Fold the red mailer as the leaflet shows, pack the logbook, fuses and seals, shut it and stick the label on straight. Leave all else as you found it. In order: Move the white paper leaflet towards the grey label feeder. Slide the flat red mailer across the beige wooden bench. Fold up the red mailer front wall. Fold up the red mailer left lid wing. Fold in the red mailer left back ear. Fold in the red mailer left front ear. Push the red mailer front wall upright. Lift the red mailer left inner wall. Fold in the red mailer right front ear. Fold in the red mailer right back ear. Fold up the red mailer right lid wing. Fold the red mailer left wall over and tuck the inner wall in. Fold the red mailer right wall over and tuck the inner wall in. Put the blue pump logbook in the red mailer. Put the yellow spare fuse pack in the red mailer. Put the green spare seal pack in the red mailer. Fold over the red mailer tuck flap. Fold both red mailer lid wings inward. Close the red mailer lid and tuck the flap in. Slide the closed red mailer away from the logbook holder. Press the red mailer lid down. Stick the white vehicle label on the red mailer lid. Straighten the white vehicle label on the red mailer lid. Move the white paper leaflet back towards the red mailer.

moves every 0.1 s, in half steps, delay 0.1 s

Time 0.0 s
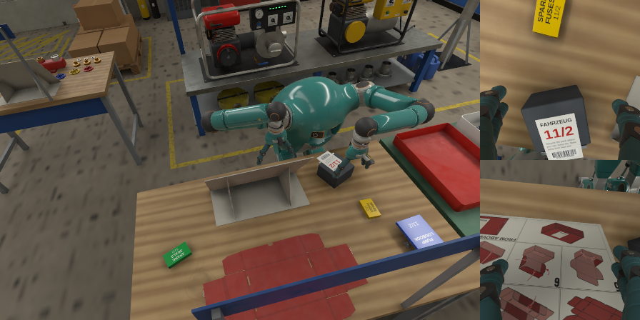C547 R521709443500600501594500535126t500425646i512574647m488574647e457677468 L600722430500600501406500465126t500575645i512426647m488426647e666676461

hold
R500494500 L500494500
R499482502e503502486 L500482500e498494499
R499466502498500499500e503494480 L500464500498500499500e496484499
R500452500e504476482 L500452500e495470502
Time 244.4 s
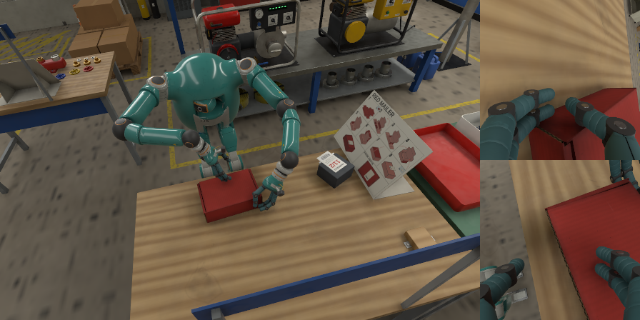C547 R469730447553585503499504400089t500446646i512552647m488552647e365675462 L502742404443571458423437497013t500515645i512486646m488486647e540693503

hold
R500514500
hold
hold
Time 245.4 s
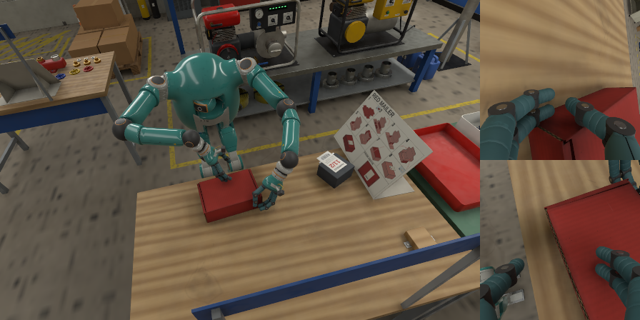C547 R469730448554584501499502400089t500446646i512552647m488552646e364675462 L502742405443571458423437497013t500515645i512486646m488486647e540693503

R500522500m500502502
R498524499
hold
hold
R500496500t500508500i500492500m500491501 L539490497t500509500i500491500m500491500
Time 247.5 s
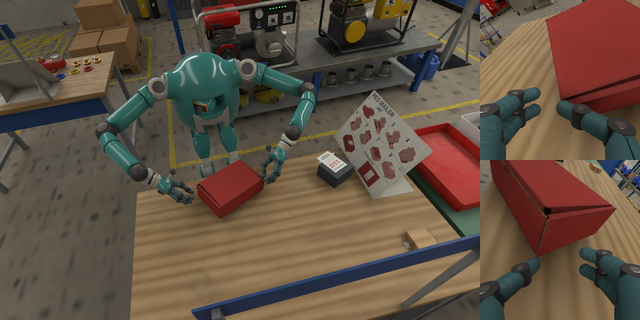C547 R429741420582556487515459410048t500467645i512532647m488532646e331694481 L509735436441554439454540580016t500501633i512468646m488468647e571697541

L482510502t500517502
Lt500498499
Rt500501500i500499500 Lt500492499
Li500501501
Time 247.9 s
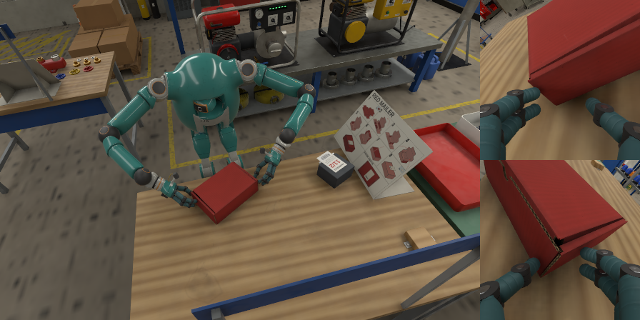C547 R430746420582556487515459410049t500466646i512533647m488532647e332697481 L504744441441556442460542582055t500540646i512468646m488468647e571700542

R498500499 L503502499
R487500495 L514502503
R476500489 L523502508
R472500483e495496502 L521502518
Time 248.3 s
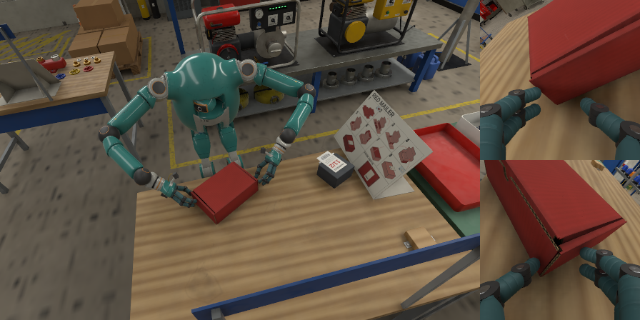C547 R429745419582556487515458410049t500467646i512532647m488532647e332697481 L505744442441556442460542582049t500534646i512469647m488468647e571700542

R473500480e498496499 L509500529500498500500
R477500476 L489502536500496500500
R484500475500498500500 L472502541500492500500i500499500
R498502476500496500500 L463502544500490500500
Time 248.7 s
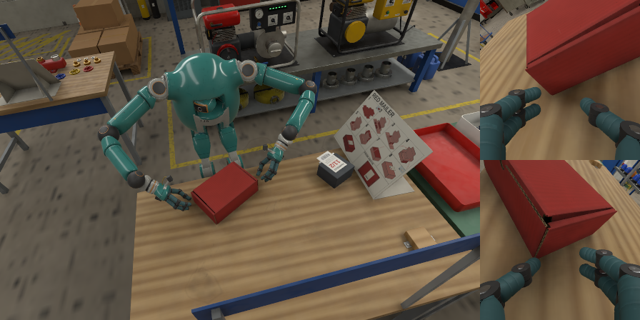C547 R423745415582556487515458410048t500467646i512532647m488532647e331697481 L507744447442556441459542581049t500534646i512469647m488468647e573697547

R511502476500492500500 L456500544500490500500
R522500476500490500500 L454502543501492503500
R525500477500490500500 L459502536501494503500t500499500
R525500484500492500500 L460500528500496500500
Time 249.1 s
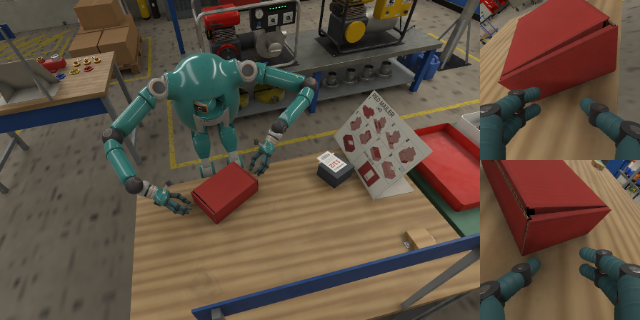C547 R425745410582556492519459411048t500467646i512532647m488532647e337699477 L498744456446556438454542578049t500534646i512468647m488468647e575696551

R522500493500494500500 L462500516
R519502505 L468500499
R515502512 L476500489
R508502507 L488500491
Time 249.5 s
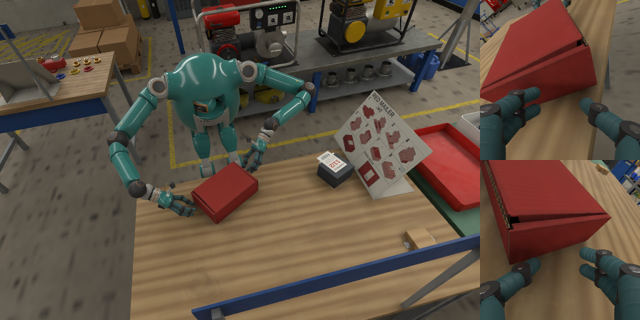C547 R430745408583556496524458412048t500467646i512532647m488532647e343700474 L490744460447556437452542577048t500533646i512468647m488468647e573703550

hold
hold
hold
Rt500499500 L497500497
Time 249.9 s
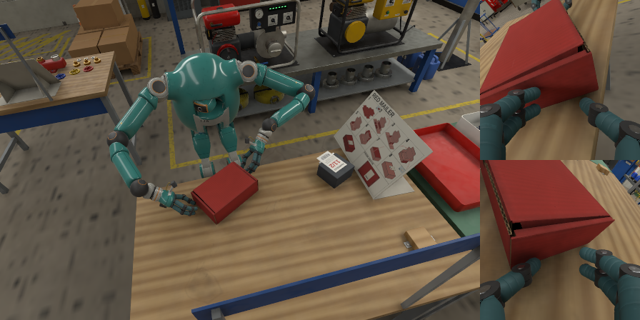C547 R431746409583556496524458412048t500467645i512532647m488532647e343701474 L489744459447556437452542577048t500533646i512468647m488468647e572704549

L498500495i500500499
R501500503 L498500495
hold
R502500505 L500500494
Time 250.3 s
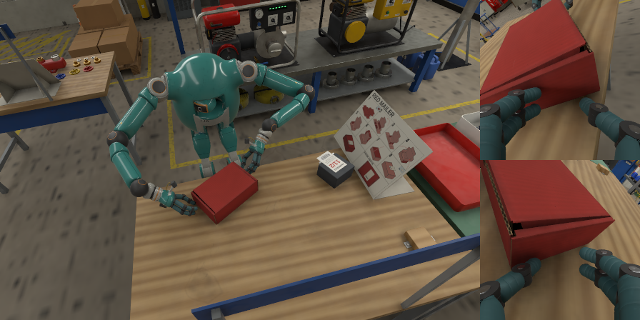C547 R431746409583556496524458412047t500468645i512532647m488532647e343701474 L489744458447556437452542577048t500533646i512469646m488468647e572705549

R501500509500502500500 L506500489500502500500
R499500515500504500500 L513502483500504500500i500498501
R499502519500506500500 L517502477500506500500
R500502523500508500500t500498501 L521502472500508500500i500497502
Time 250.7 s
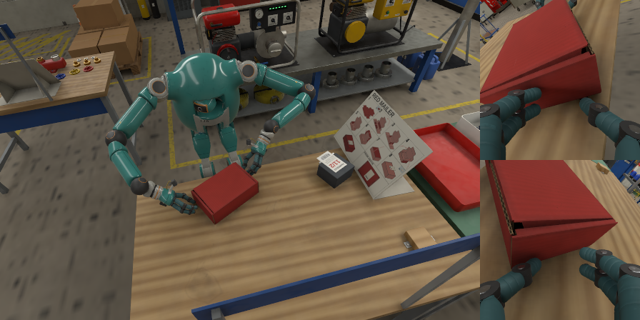C547 R430746412582556493521458412047t500468645i512532647m488532647e339700476 L491744455446556438454542578048t500533646i512469646m488468647e572702547

R500502528503508499500t500497501 L526500465502510501500
R502502530503508499500e473484516 L527500461500510500500
R503502531500508500500t500496501 L526500458500508500500
R505502532500508500500 L521498461500508500500
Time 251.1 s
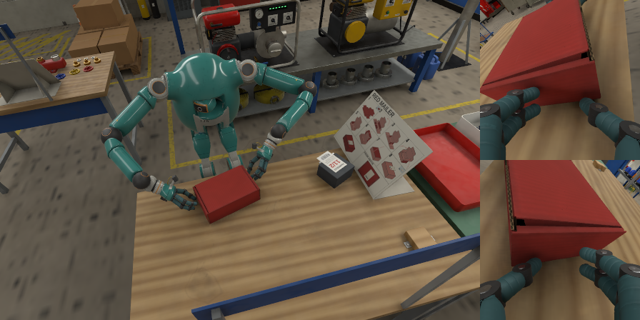C547 R430746417582556489517459411047t500468645i512532647m488532647e335698479 L497744449442556441458542581049t500533646i512467647m488468647e572697544

R507502528500508500500t500496500 L518498462500508500500
R506500524500506500500 L516498469500508500500
R506500517501504498500 L509498476i500501500
R506502513501504498500 L504498484500502500500i500502499e494500487
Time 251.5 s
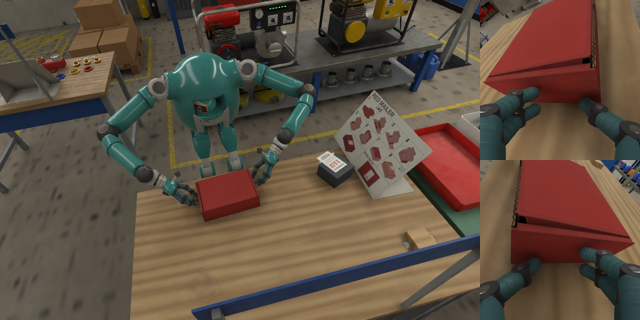C547 R431746422581557485513458410048t500467645i512532647m488532647e331695481 L501744442439556445463541583049t500533646i512466647m488468647e570698540

L500498489e496498492
Lt500500499e498500495
L497500497499500502500
Rt500498501
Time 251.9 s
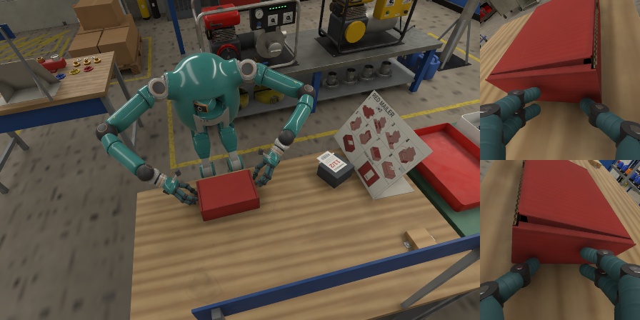C547 R431746423581556484511458410050t500466645i512533647m488532647e330694482 L501744440439557445464542583049t500534645i512468646m488468647e570699539

Ri500498500 Lt500499500
R506500502t500502500m500498500 L496498499
R508500503t500506499i500495499m500496499 L492498497499502502500
R509500503t500505499 L491498497499506502500
Rm500498500 Lt500499501
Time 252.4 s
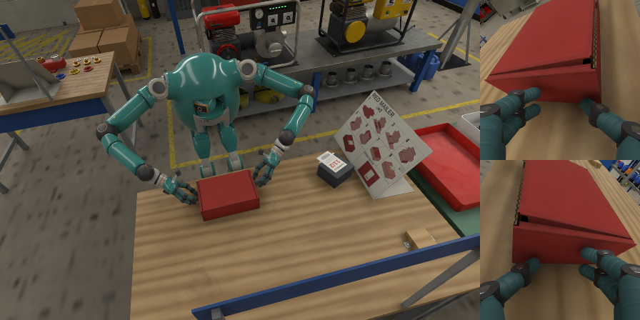C547 R431746423581556484511459410046t500469645i512534646m488530646e330694482 L501744440438557446466542584048t500533645i512468646m488468647e569700538

R509498503t500501500i500496500m500501500
R511492506503498503500t500499500 L492494499502498505500
R510482508507500505500i500497500 L494490500506498507500
R513468511512500509500m500501500 L495482502511500510500
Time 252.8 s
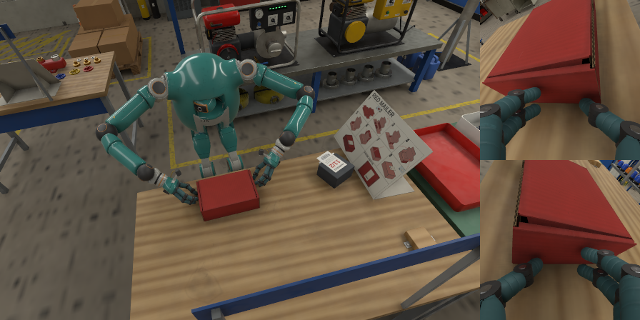C547 R431745423581557484510460409045t500470645i512534646m488529646e330693482 L501744440436557448467541585048t500533645i512468646m488468647e569700538

R514456514517498513500t500498501 L496476505516500514500
R516448514520500514500m500501501 L496474505519500518500
R517446513522500515500i500498500 L499472504521500518500
R517448511520500514500 L496474505521500518500
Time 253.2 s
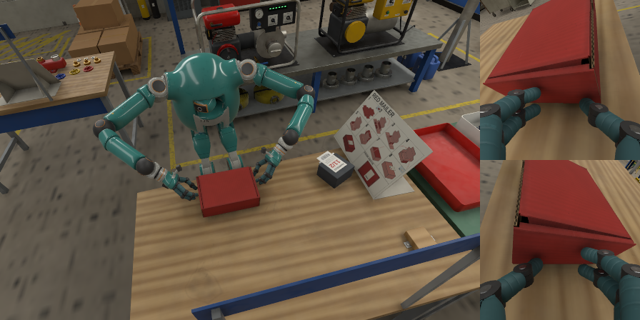C547 R432738425575565490513471405045t500470645i512534646m488530646e331686479 L502740442432557455465529589048t500533646i512468646m488468647e569699537

R516454508519500513500e527466478 L497478503519500518500
R514466507514500509500 L496484500514498514500
R515476506511500506500 L494488498509498510500
L492492499506498507500t500501500
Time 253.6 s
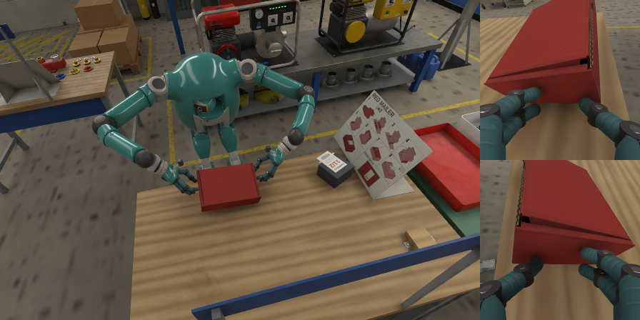C547 R433729427568573499514485402045t500470645i512533646m488531647e336679475 L503736443425555463463513592047t500532645i512468646m488468647e568698536

L492494499
Lt500502501
R509496503
R509494503
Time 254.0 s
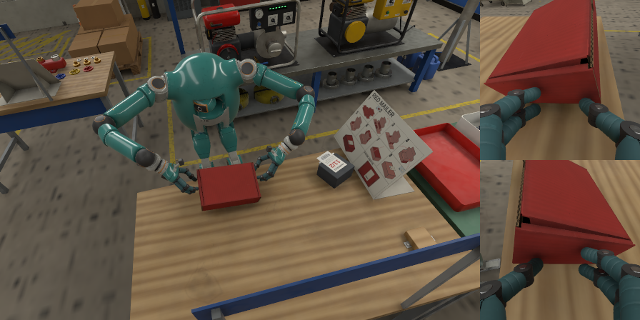C547 R434728427567575500514488402045t500470645i512534646m488531647e337678474 L503735443424555465463509593047t500533645i512468646m488468647e568698536

R514486503504500501500t500497500 L494494498504498506500
R516478502511500506500 L496488499509500510500
R521466501518500509500 L498484499516500514500
R523458502521502512500 L500482500522498517500
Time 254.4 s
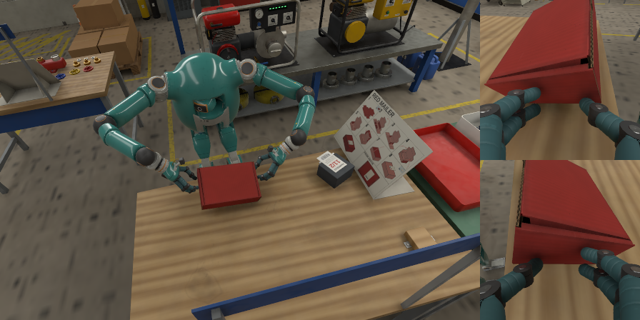C547 R435725427564577504514493401045t500470645i512534646m488531647e339677473 L504734444422554468464504593048t500533646i512468646m488468647e568698535

R525456501522502515500 L500480500523498517500
R526458499522502515500 L501480498523500517500
R527460497523502513500 L501482498521500518500
R527466497521500512500 L501486496520500516500
